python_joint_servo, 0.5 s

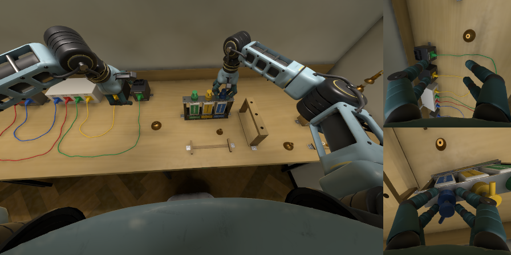R joints 79 32 -76 73 -102 95 142, 570 -189 157, 0 0 -100, 23 97 0, 30, tips 19 -23 131, 19 23 131, -19 22 131, -19 -22 131. L joints 94 61 -84 117 -105 82 -124, 513 222 250, 43 -1 -90, -90 1 -43, 66, tips 19 41 131, 19 -42 131, -19 -42 131, -19 41 131. Torso joints 730. Base. Camera 123 -5 595, 53 -4 -85, -7 -100 0
right.servo_j([1.378, 0.561, -1.320, 1.271, -1.773, 1.656, 2.485])
right.gripper.move(0.030)
right.move_thumb(0.019, -0.023, 0.131)
right.move_index(0.019, 0.023, 0.131)
right.move_middle(-0.019, 0.022, 0.131)
right.move_ring(-0.019, -0.022, 0.131)
left.servo_j([1.637, 1.064, -1.474, 2.051, -1.834, 1.439, -2.161])
left.gripper.move(0.066)
left.move_thumb(0.019, 0.041, 0.131)
left.move_index(0.019, -0.042, 0.131)
left.move_middle(-0.019, -0.042, 0.131)
left.move_ring(-0.019, 0.041, 0.131)
torso.move(0.730)
base.move(0.000, 0.000, 0.000)

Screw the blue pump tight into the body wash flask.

right.servo_j([1.407, 0.564, -1.366, 1.267, -1.737, 1.638, 1.306])
right.gripper.move(0.027)
right.move_thumb(0.019, -0.021, 0.131)
right.move_index(0.019, 0.022, 0.131)
left.move_thumb(0.019, 0.042, 0.132)
left.move_middle(-0.019, -0.041, 0.131)
